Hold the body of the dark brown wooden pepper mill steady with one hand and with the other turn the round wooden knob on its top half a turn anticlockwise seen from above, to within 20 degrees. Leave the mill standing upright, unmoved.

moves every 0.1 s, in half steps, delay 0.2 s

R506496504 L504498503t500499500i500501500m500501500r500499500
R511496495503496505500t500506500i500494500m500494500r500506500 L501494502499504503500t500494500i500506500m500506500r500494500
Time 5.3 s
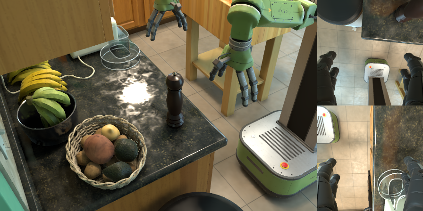C542 R501662536499600493414495448126t518426647i518574647m482574647r482426647e565631574 L551662449498600500443499582126t518574647i518426647m482426647r482574647e618615487

R519492484504490513500t500512500i500489500m500489500r500511500 L498486501497510508500t500488500i500512500m500512500r500488500
R530490467507482523500t500511500i500489500m500489500r500511500 L496478500496518515500t500491500i500507500m500507500r500493500
R539488454511476530500t500503501i500494502m500494502r500506502 L491472500495526521500t500492502i500513503m500513503r500487503
R545486442512470538500t500514502i500477503m500477503r500523503 L487464500494532528500t500503500i500501500m500501500r500499500
R548486431515464544500t500499499i500499499m500499499r500501499 L484460499491536531500t500501499i500502499m500502499r500498499
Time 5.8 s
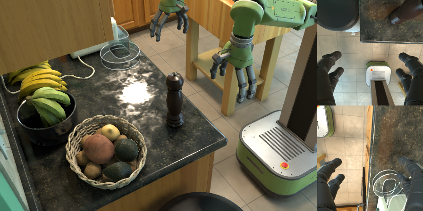C542 R505661530485599497422486438109t518437647i518562647m482562647r482438647e571637569 L549659449489599498454496589109t518562647i518437647m482437647r482563647e620618488

R550486426517460547500t500499499 L482458500492540533500t500500498
R549486424516460550500t500502500i500497499m500497499r500503499 L478458500492542533500t500495500i500505500m500505500r500495500
R547488423516460550500t500499500i500505499m500505499r500495499 L476458501492540533500t500482502i500525501m500525501r500475501
R542492423516460550500t500499499 L474460502490540534500t500499500i500499500m500499500r500501500
R538492423516460550500 L474462502490540534500
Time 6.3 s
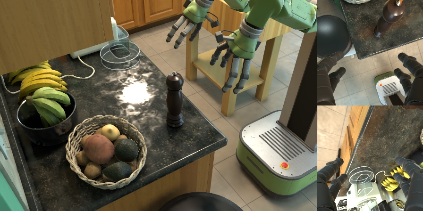C542 R516658510446584498458471414096t518442648i518554648m482554648r482446648e591649561 L542648448460592500489495599095t518557647i518447648m482447648r482553648e625624487

R538492423516460550500r500497499 L472462503492540533500
R536492424516460550500 L471462501492540533500
R533494423514460551500 L470464502492542533500
R530496420514460551500 L470464502490542534500
R525494420516460550500 L468464503491540536500
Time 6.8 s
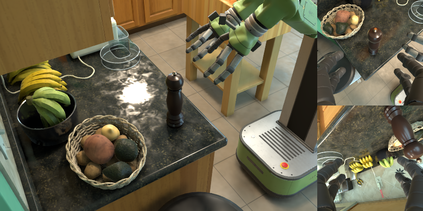C542 R525655489418554483504476403106t518439647i518561647m482561647r482439647e607658561 L534638448437577512526505597105t518560646i518440647m482440647r482560647e627626482

R522494427514462547500 L470466504492536533500
R518496437512466541500 L473472504494532528500
R512498452510474533500 L478478504495526521500
R507498465508480525500 L484484504495520516500
R504498480504488516500 L491488504496512511500
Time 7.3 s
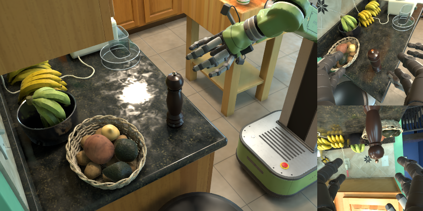C542 R530653470411524461539496408106t518439647i518561647m482561647r482439647e613661563 L526630448426560529550521584105t518560646i518440647m482440647r482560647e626623477

R502500495501494506500
L500496504
hold
hold
hold
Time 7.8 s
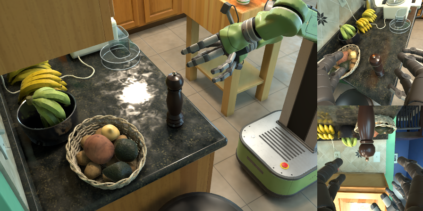C542 R530653467412519456544500410106t518439647i518561647m482561647r482439647e613662564 L524629448425557532554525581105t518560646i518440647m482440647r482560647e625622476

L503498505
R499496507 L504498507
L502498508
R501496506
hold
hold
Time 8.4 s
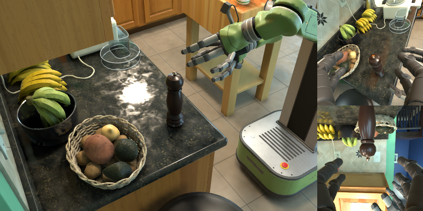C542 R530653467412519456544500410106t518439647i518561647m482561647r482439647e613662564 L524629449425557532554525581105t518560646i518440647m482440647r482560647e625623476

hold
R501508502e498508496 L502506504e496512496
R502522504e498524496 L502522504e496528496
R500540504e498540496 L502540504e496542497
R499548503e497546499 L502550504e499546498
R499558503e497548499 L502558504e500550500
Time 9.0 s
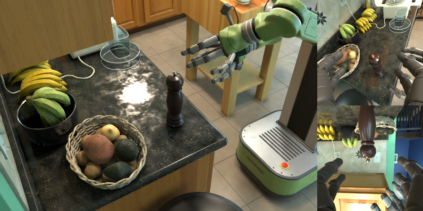C542 R530656467412519456544500410106t518439647i518561647m482561647r482439647e613667564 L524632449425557532554525581105t518560646i518440647m482440647r482560647e625628476

R502554504e500546500 L502554504e500548500
R502546504e499544498 L502544504e499544498
R502536504e498542496 L502536504e496540497
R502526504e497538495 L502526504e496532496
Re497520495 L502512504
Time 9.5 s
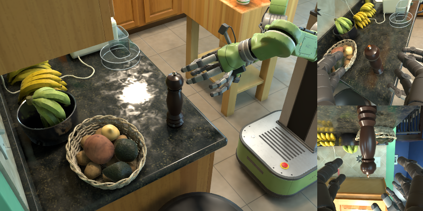C542 R530670467412519456544500410106t518439647i518561647m482561647r482439647e613679564 L524646449425557532554525581105t518560646i518440647m482440647r482560647e625641476

hold
hold
hold
hold
R488508499t500505500i500498500m500498500r500503500 L491504509499500498500t500497500i500502500m500502500r500498500
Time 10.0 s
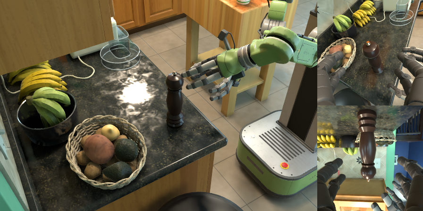C542 R530672467412519456544500410106t518439647i518561647m482561647r482439647e613682564 L524649449425557532554525581105t518560646i518440647m482440647r482560647e625643476

R474516493t500510500i500493500m500493500r500509500 L479510515498502496500t500491500i500508500m500508500r500492500
R458524487t500512500i500489500m500489500r500512500 L467518523496502493500t500488500i500511500m500511500r500489500
R447528484i500489500m500489500r500505500 L460524527496500491500i500511500m500511500r500489500
R441526480t500503501i500490501m500490501r500511501 L456530529496500493500t500494500i500504500m500504500r500496500
R442522478500500500500t500493500i500499500m500499500r500502500 L457530526497500495500t500496500i500504500m500504500r500496500
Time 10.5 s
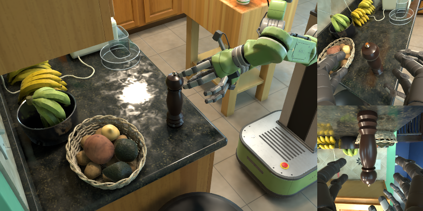C542 R524676465412519457544500410087t518450647i518553647m482553647r482448647e609679561 L519652452427561532555524580087t518551646i518448647m482448647r482552647e621640478

R448518481t500497500i500499500m500499500r500502500 L464528522t500504501i500502500m500502500r500498500
R456514484t500501499 L471522519496500497500t500498500i500515499m500515499r500485499
R467508487t500507500i500492500m500492500r500509500 L480518514t500501500i500501500m500501500r500499500
R478502491t500518499i500475497m500475497r500525497 L486510512t500496500i500501500m500501500r500499500
R489500496t500501500i500501500m500501500r500499500 L494506510t500497500i500496500m500496500r500504500
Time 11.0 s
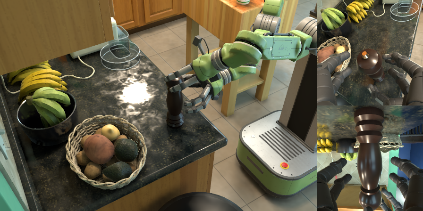C542 R510682459412519457544500410082t518449646i518548647m482548647r482452647e602669554 L509659456430564531557523579073t518548647i518459647m482459647r482541647e615636480

R496498502i500508500m500508500
Rt500492500r500485500
Rr500493500 L504498503
Rr500498500
hold
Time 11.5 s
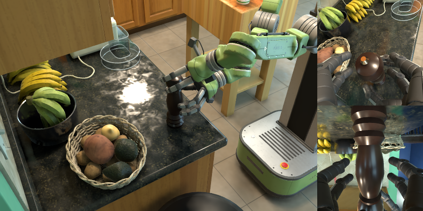C542 R507683458412519457544500410078t518452646i518546647m482546647r482453647e600668553 L507661457430564531557524579073t518544647i518456647m482456647r482544647e615636481

hold
L504498503
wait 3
Rt500506500i500495500m500495500r500505500 Lt500495500i500506500m500506500r500494500
Rt500512500i500489500m500489500r500511500 Lt500489500i500511500m500511500r500489500
Rt500512500i500489500m500489500r500512500 Lt500488500i500512500m500512500r500488500
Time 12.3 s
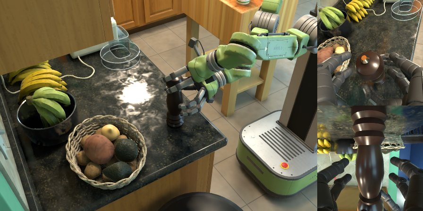C542 R507683458412519457544500410079t518452646i518547647m482547647r482452647e600668553 L508661457430564531557524579073t518544647i518456647m482456647r482544647e615636480

Rt500512500i500488500m500488500r500512500 Lt500488500i500512500m500512500r500488500
Rt500511500i500488500m500488500r500512500 Lt500488500i500512500m500512500r500488500
Rt500512500i500488500m500488500r500512500 Lt500498499i500503499m500504499r500497499
Rt500501500i500499500m500498500r500502500 Lt500490496i500516495m500518495r500483495
Rt500512497i500482495m500482495r500518495 L503498505t500479491i500531487m500534486r500468487
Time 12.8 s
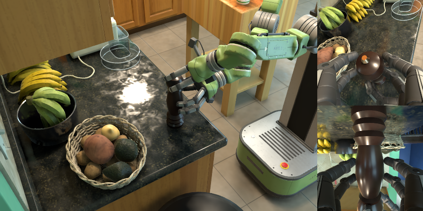C542 R507683458412519457544500410047t518469647i518532647m482532647r482467647e600668553 L507661457430564531557524579041t518528647i518471647m482469647r482530647e615636480

Rt500524491i500464486m500465486r500534487 Lt500472488i500539482m500542480r500459481
Rt500532486i500454477m500454477r500545478 Lt500473489i500539482m500543480r500458480
Ri500455478m500456478r500544479 L503498505500494500500t499474489i500537482r500457479
R502498504i500456479m500456479r500543480 L501498506500482500500
R500498504 L501498506500468500500
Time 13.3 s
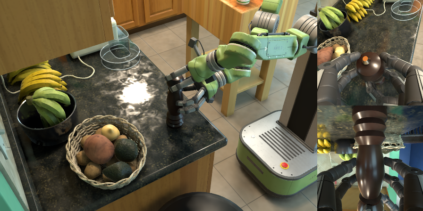C542 R507683458412519457544500410044t519471646i518530646m482530646r482470646e600667553 L508661457430565531556523579035t520525645i518475645m482471645r482529646e615636481

R500498504m500457480 L500498509498454501500r500458480
R500498504 L501498511499446503500
L501500511499444503500
L500500509500444500500
L500498509500444500500
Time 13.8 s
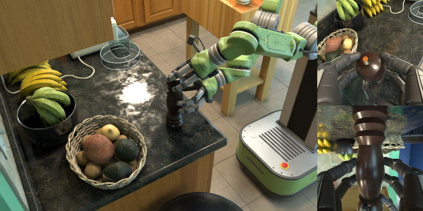C542 R507683458412519457544500410043t519471646i518530646m482530646r482470646e600667553 L507661457424564505526523594035t519525645i518475645m482471645r482529646e618650491

L497500508498444501500
L497500508498444501500t499475490r500457479
L499498507499444498500
L499500507499444498500r501458480
L496500506498444501500
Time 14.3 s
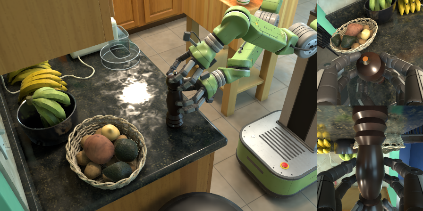C542 R507683458412519457544500410043t519471646i518530646m482530646r482470646e600667553 L507661457430564468478523595035t519525645i518475645m482471645r482529646e616653503

L497498508497444499500i501537483r501457479
L498498505497444499500i501537483r501458480
L498500505497444499500m501542480r501457479
L498498505497450499500i501537482m501542480r501458479
L500498504499460498500
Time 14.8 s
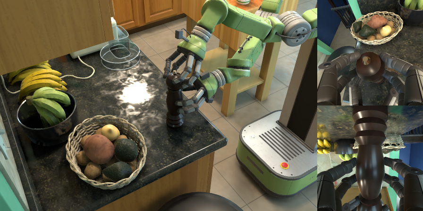C542 R507683458412519457544500410043t519471646i518530646m482530646r482470646e600667553 L507661457454564439436523573035t520525645i518475645m482471645r482529646e607643511

L502498504500474500500
L504498503
hold
hold
hold
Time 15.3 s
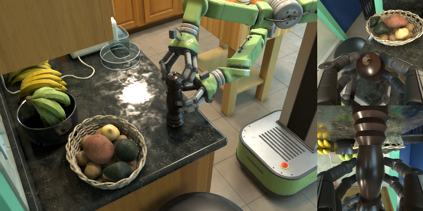C542 R507683458412519457544500410043t519471646i518530646m482530646r482470646e600667553 L506661458470565430420523555035t520525645i518475645m482471645r482529646e601632513

hold
L505498502i501537482m501542480r501458479
Li501537482m501542480r501458479
Li501537482m501542480r501458479
Li501537482m501542480r501458479
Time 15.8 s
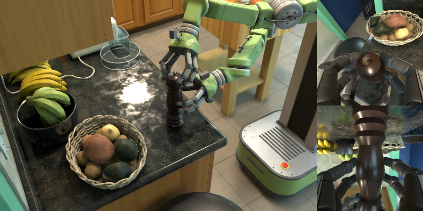C542 R507683458412519457544500410043t519471646i518530646m482530646r482470646e600667553 L507661458470565430420523556035t520525645i518475645m482471645r482529646e602633513

Li501537482m501542480r501458479
Lt499481494i501529489m501533488r501467487
Lt500494498i500510497m500512497r500488497
L504498503499502498500t500501500i500499500m500499500r500501500
L505498502499508498500t500501500m500499500r500501500
L505498502499518498500t500502500i500499500m500499500r500501500
L506500499500536500500t500502500i500499500m500499500r500501500
Re497496499 L508500498500554500500t499506500i500494500m500495500r500505500e543580474
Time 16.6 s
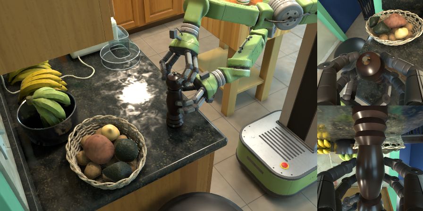C542 R507683458412519457544500410043t519471646i518530646m482530646r482470646e600667553 L507661457467565431422523559039t520527645i518472646m482469646r482532646e603636513

L510498497500562500500t499513501i500487500m500489500r500510500
L510498497498564501500t498514501m500492500r500508500
L507496496498566501500t499507501i500493500
L505498497500566500500i500498501m500499501
L504496496501566502500
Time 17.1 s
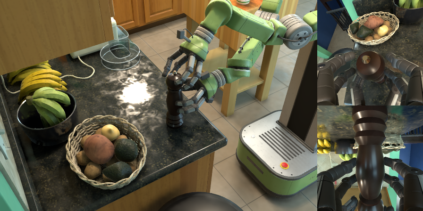C542 R507683458412519457544500410043t519471646i518530646m482530646r482470646e600667553 L507661458441564451454524586062t519540646i518462646m482461646r482539646e613651507

L504498496503564501500t500499500
L504500496502564499500
L503500496500566500500
L501498497500566500500
L501498497502564499500
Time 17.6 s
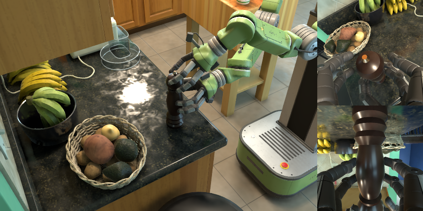C542 R507683458412519457544500410043t519471646i518530646m482530646r482470646e600667553 L508661457424564495514524596065t518541646i518460647m482459647r482541646e619651492

L504496498502554499500
L504496500502538499500
L504496503500520500500
hold
hold
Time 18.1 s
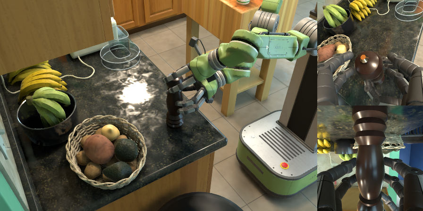C542 R507683458412519457544500410043t519471646i518530646m482530646r482470646e600667553 L508661457430564530555523580065t518541646i518460647m482460647r482541646e615636481

L503500505500500500500
L502500504
hold
Lt500497501i500503500m500503500r500497501
Lt500492501i500508500m500508500r500491501
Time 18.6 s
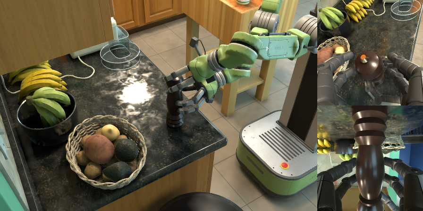C542 R507683458412519457544500410043t519471646i518530646m482530646r482470646e600667553 L508661457430564531556524579065t518541646i518460647m482460647r482541646e615636481

Lt500488500i500512500m500512500r500488500
Lt500488500i500512500m500512500r500488500
Lt500489500i500512500m500512500r500488500
R502498504 Lt500495498i500509497m500511497r500491497
Lt500484493i500526490m500528489r500475490
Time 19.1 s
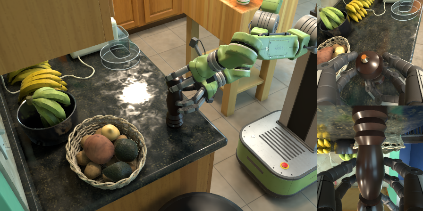C542 R507683458412519457544500410043t519471646i518530646m482530646r482470646e600667553 L508661457430564531556524579044t518529647i518469647m482468647r482530647e615636481

Lt500473487i500540480m500542479r500460480
L503498505500498500500t500471487i500541480m500543479r500458479
L501498506500488500500i500539481
L499498507500476500500t499474489
Rt499530488i501456479m501457480r501543480 L500498509500462500500i500539481
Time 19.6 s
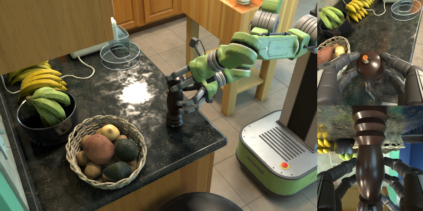C542 R507682458412519457544500410043t519471646i518530646m482530646r482470646e600667553 L508661457430564530555524580036t519525645i518473645m482471646r482528646e616637481

Ri501456479m501457480r501543480 L500498509500450500500
Ri501456479m501457480r501543480 L498498510500444500500
Ri501456479m501457480r501543480 L498498510499444503500
Ri501456479m501457480r501543480e499494498 L498498510499444503500e499538547
Ri501456479m501457480r501543480 L499498507498444501500
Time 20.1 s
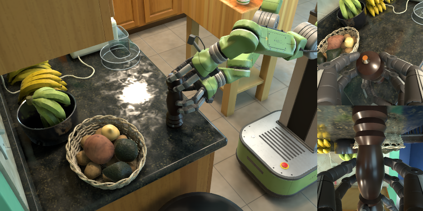C542 R507683458412519457544500410043t518471646i518530646m482530646r482470646e600667553 L508661457424565501521523595036t519525645i518473645m482471646r482528646e619650492

Ri501456479m501457480r501543480 L499498507498444501500
Ri501456479m501457480r501543480 L497498508498444501500
Ri501456479m501457480r501543480 L496498506498442501500
Ri501456479m501457480r501543480 L498498505498442501500
Ri501456479m501457480r501543480 L498498505497442499500
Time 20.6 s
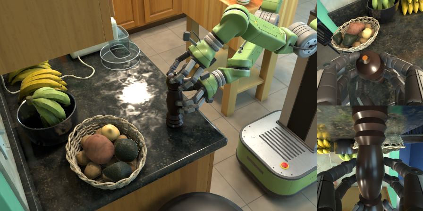C542 R507683458412519457544500410043t518471646i518530646m482530646r482470646e600667553 L507661458432565466474523594036t519525645i518473645m482471646r482528646e616652504

Ri501456479m501457480r501543480 L498498505497444499500
Ri501456479m501457480r501543480 L497498504497444499500
Ri501456479m501457480r501543480 L497498504497446499500
Ri501456479m501457480r501543480 L499498503496454500500
Ri501456479m501457480r501543480 L500498504496466500500
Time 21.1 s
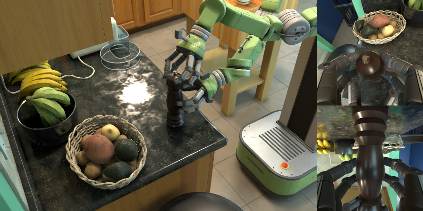C542 R507683458412519456544500410043t518471646i518530646m482530646r482470646e600667553 L507661458457565438433523570036t520525645i518473645m482471646r482528646e606640511

Ri501456479m501457480r501543480 L504498503497482499500
Ri501456479m501457480r501543480 Li501539481m501542480r501459480
Ri501456479m501457480r501543480
Ri501456479m501457480r501543480 Li501539481m501542480r501459480
Ri501456479m501457480r501543480 Li501539481m501542480r501459480
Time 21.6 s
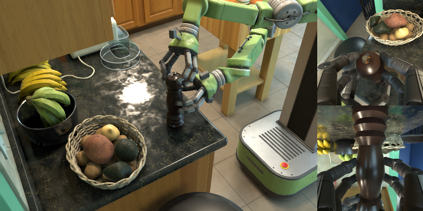C542 R507683458412519456544499410043t518471646i518530646m482530646r482470646e600667553 L507661458470565430420523556036t520525645i518473645m482471646r482528646e601633513

Ri501456479m501457480r501543480 Li501539481m501542479r501459480
Rt500516496i501476493m501476493r501524493 L503498501497498499500t499487496i501522493m501523493r501477493
Rt500499500i500499500m500499500r500501500 Lt500499500i500501500m500501500r500499500
Ri500501500m500501500r500499500 Lt500501500i500499500m500499500r500501500
Rt500498500i500501500m500501500r500499500 Lt500501500i500499500m500499500r500501500
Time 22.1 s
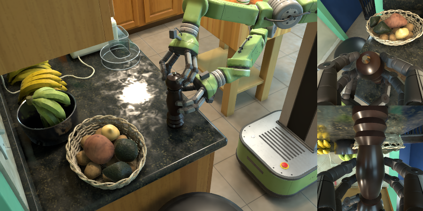C542 R507683458412519457544500410045t519470646i518532646m482531646r482469647e600667553 L507661458470565430420523555038t520526645i518472646m482470646r482529646e601632513

Ri500501500m500501500r500499500 L504496504t500502500i500499500m500499500r500501500
R504496504t500498500i500501500m500501500r500498500 Lt500502500i500499500m500498500r500502500
R511494508t500491500i500508500m500508500r500491500 L506494508t499510501i500491500m500492500r500508500
R521492510t500486501i500514500m500514500r500486500 L509488513t499516501i500483500m500485500r500516500
R538488519t500483501i500517500m500517500r500483500 L514478524t499519501i500481500m500483500r500518500
